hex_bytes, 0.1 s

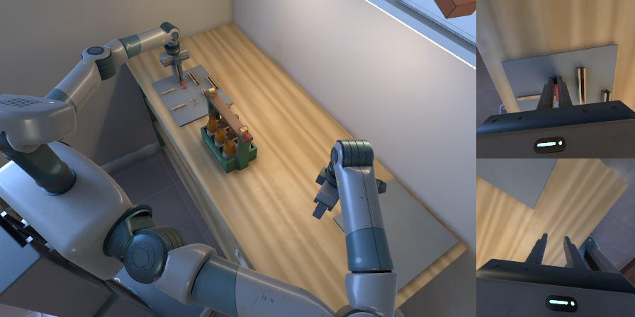R 241 775 354, 0 100 0, -58 0 -81, 42. L -289 1010 1151, 0 100 0, 85 -1 52, 10. Base. Camera 1034, 0 83 56, 100 0 0

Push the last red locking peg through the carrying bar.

800800800800800800AB38027FB767800800800FEF800800800
